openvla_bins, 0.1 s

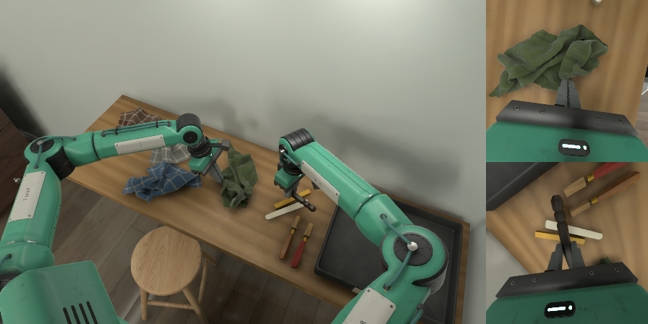R 143 88 998, 4 62 78, -69 58 -43, 18. L -79 50 1068, 34 68 65, -47 72 -51, 2. Base. Camera 927, 0 -60 -80

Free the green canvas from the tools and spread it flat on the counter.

132 127 128 129 119 118 0 128 129 129 128 128 128 2 128 128 128
